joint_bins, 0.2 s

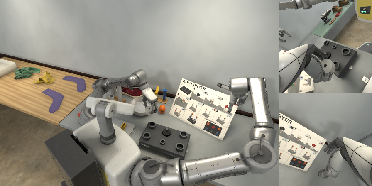R joints 94 68 -63 76 -100 80 -146, 721 -291 311, 0 0 -100, 100 -8 0, 69, tips 12 8 134, 26 93 135, 7 94 135, -11 43 71. L joints 59 60 -27 133 107 -81 -5, 467 125 195, 0 1 -100, 0 100 1, 46, tips 14 -20 134, 26 -82 135, 7 -83 135, -11 -47 60. Torso joints 554. Base. Camera -201 -452 993, 57 56 -60, 70 -71 -1

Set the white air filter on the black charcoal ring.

128 128 128 128 128 128 128 171 128 128 128 128 128 128 128 128 128 128 128 128 142 102 110 118 119 126 123 78 128 128 128 128 128 128 128 128 128 128 128 128 128 128 128 128
